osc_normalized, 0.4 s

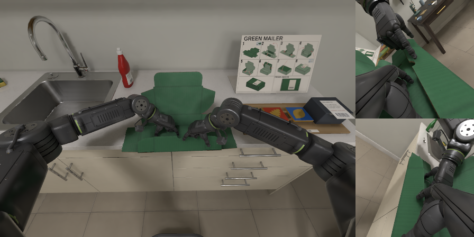R 453 -73 955, -2 -7 -100, 33 94 -7, 62, tips 13 -11 103, 14 90 103, 6 37 62, -9 34 55, -18 33 50. L 512 42 922, 1 -2 -100, -3 100 -2, 58, tips 13 11 102, 11 -84 105, 5 -37 62, -9 -33 55, -18 -32 51. Base. Head 0 48. Camera 125 -1 1450, 68 0 -74, 0 -100 0

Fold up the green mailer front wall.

[0.001, 0.002, 0.000, 0.000, 0.000, 0.000, -0.42, 0.000, 0.000, 0.000, -0.013, -0.081, 0.022, 0.000, 0.000, 0.000, 0.000, 0.000, 0.000, 0.000, 0.000, 0.000, 0.002, 0.002, -0.001, 0.000, 0.000, 0.000, -0.06, 0.000, 0.000, 0.000, 0.008, -0.002, 0.000, 0.000, 0.000, 0.000, 0.000, 0.000, 0.000, 0.000, 0.000, 0.000, 0.000, 0.000, 0.000, 0.000, 0.000]
